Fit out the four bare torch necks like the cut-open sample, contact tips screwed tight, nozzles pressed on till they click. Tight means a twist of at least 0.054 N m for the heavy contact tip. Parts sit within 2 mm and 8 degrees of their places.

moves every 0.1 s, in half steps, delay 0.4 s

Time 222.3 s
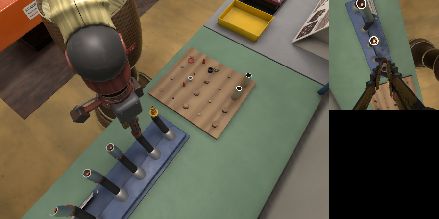C564 R472626302500600500440500580016e441494380

R500500498
hold
R502500498
R502500500
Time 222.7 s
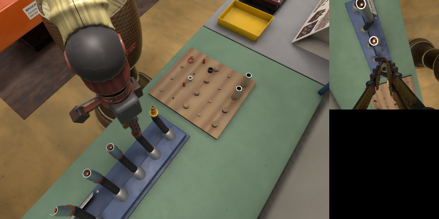C564 R472626302500600500440500580016e441494380

R502500502
hold
R500500502
hold
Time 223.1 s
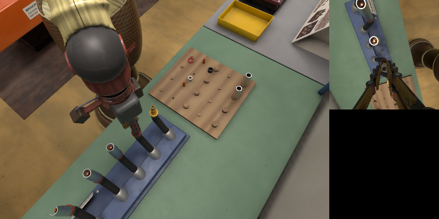C564 R472626302499600501440499580016e442494380

R500500500
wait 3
R500504500
R500508500
R500510500
R500498502500500500500
R500496500
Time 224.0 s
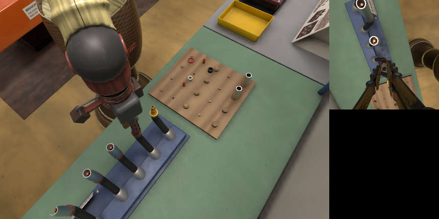C564 R472626302499600500440499580016e441494380

hold
hold
hold
hold
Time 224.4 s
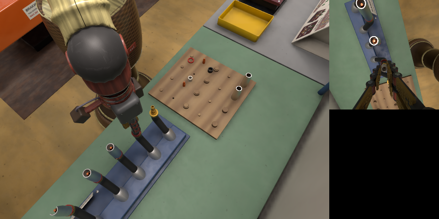C564 R472626302499600501440499580016e442494380

R498498500
R500500500498500498500
R500502500
hold
hold
